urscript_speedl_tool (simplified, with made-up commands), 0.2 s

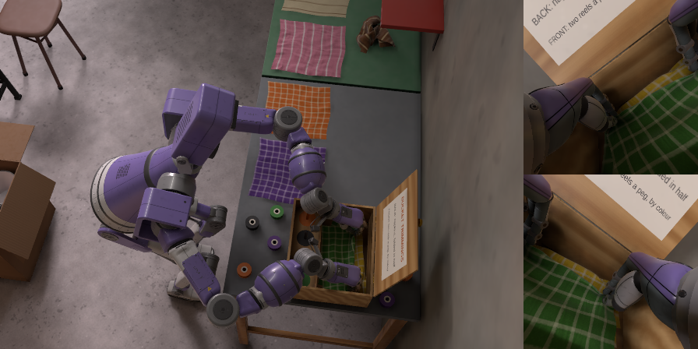R 275 1760 595, 24 97 -4, 96 -25 -13, 0, tips 15 32 124, 21 45 124, 4 45 124, -12 47 122. L 298 1762 769, 24 97 -3, -96 24 13, 0, tips 15 -41 123, 20 -53 125, 4 -53 124, -12 -49 121. Base. Camera 2583, -1 87 49, 100 1 0

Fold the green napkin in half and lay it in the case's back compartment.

right: speedl(in_tool([0.000, 0.000, 0.000, 0.00, 0.00, 0.00]), a=5)
right: rq_move(255)
right: set_thumb([0.000, 0.000, 0.000])
right: set_index([0.000, 0.000, 0.000])
right: set_middle([0.000, 0.000, 0.000])
right: set_ring([0.000, 0.000, 0.000])
left: speedl(in_tool([0.000, 0.000, 0.000, 0.00, 0.00, 0.00]), a=5)
left: rq_move(255)
left: set_thumb([-0.002, 0.027, 0.009])
left: set_index([0.001, -0.023, 0.009])
left: set_middle([0.000, -0.018, 0.009])
left: set_ring([-0.005, -0.022, 0.005])
set_base([0.000, 0.000, 0.00])
